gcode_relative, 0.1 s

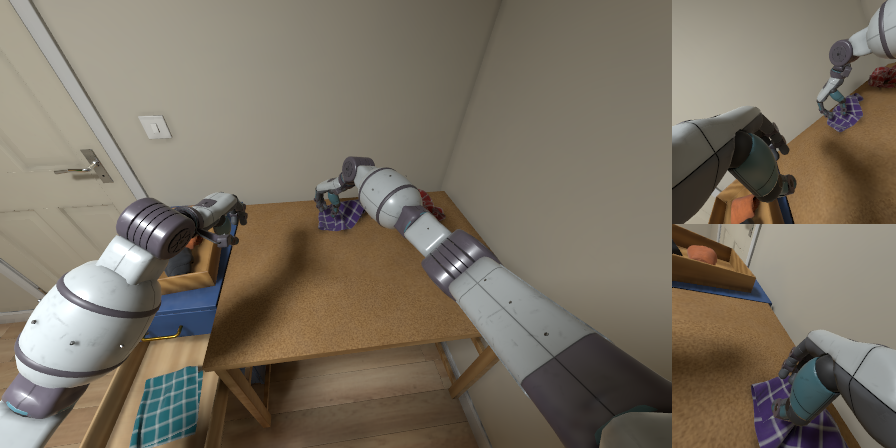R 957 -72 882, 1 2 -100, 76 65 2, 36, tips 21 30 153, 30 86 154, 6 86 155. L 691 195 1050, 33 -6 -94, -92 19 -34, 36, tips 21 -30 153, 30 -86 154, 6 -87 155. Base. Head -7 41. Camera 167 -9 1506, 75 -9 -66, -12 -99 0

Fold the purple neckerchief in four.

T1 G91 G1 X0.4 Y0.4 Z-0.7 A0.0 B0.0 C0.0 S36.3
T2 G91 G1 X0.0 Y0.0 Z0.0 A0.0 B0.0 C0.0 S36.2
